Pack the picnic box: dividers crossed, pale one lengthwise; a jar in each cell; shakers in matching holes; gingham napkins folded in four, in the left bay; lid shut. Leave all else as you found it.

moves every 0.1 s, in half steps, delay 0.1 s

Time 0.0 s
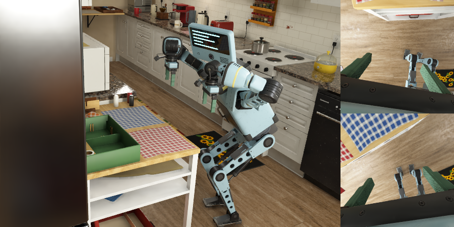C523 R510665762500600500473500596110e519633835 L561675696500600500473500596110e631637667

hold
R500496500 L500496500
R502486500e495500497 L500486500e505482505
R502474500e495494495 L502474500e508464508
R500464502e499482494 L502464502e508452510
R500454502e503476493 L500456502e509448512
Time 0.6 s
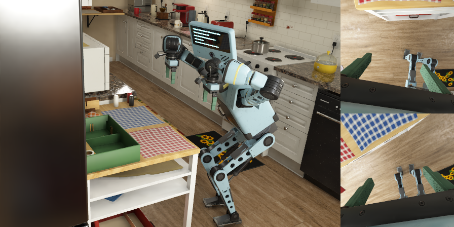C523 R510661762500600500473500596110e518632834 L561671696500600500473500596110e632633668

R500450500500500502500e504472491 L500452500e506448511
R500454500e505468493 L500454500e506450509
R500460498e505468495 L500458500e506452509
R500460500e505468497 L500460500500500502500e506456507
R500458500e505466497 L500458500e506454507
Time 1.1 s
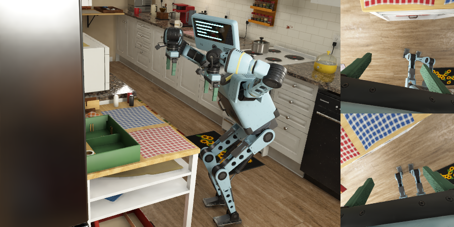C523 R510648762499600500473500596110e520624832 L561658696500600500473500596110e633619671

R500458500e505464497 L500458500e504452507
R500458500e505464497 L500458500e501452506
R500458500e506464499 L500458500e501452506
R500456500e506460499 L500456500e504450507
R500456500e508460498 L500456500e504450507
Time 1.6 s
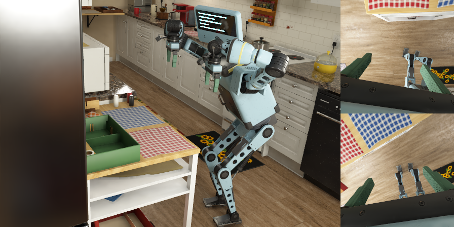C523 R510636762499600500473500596110e521614831 L561646696499600500473500596110e635606673

R500458500e508462498 L500458500e504450507
R500460500e508464498 L500460500e504450507
R500462500e508464498 L500460500e501452506
R500466500e506466499 L500464500e501452504
R498476498e504470501 L498474498e501452504
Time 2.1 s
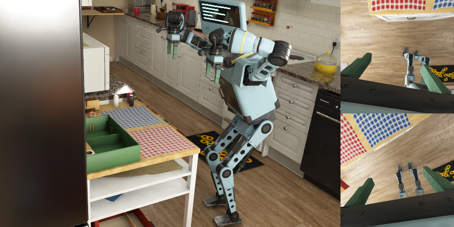C523 R510624762499600500473500596110e523604830 L561634696499600500473500596110e635592675

R498488498500500498500 L498488498500500498500e498468502
R498500498 L498500500
R498504500
hold
hold
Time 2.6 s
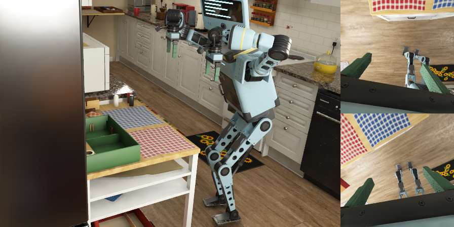C523 R509623762500600500473500596110e524600830 L561633696500600500473501596110e635585675

hold
B502501501
B509506504
B521513509
B533520513
